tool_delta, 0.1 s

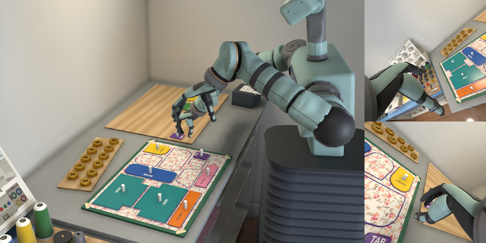R 13 816 1541, 1 100 -1, -77 1 64, 26, tips 12 20 105, 20 59 106, 5 59 105. L 34 513 1060, 0 100 0, 99 0 -12, 81, tips 13 10 103, 18 -89 104, 3 -90 105. Base. Camera 885, 0 44 90, 100 0 0

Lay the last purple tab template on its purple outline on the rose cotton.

R471551501499500511501t500499500i500500500m500500500 L500500500 B500500500
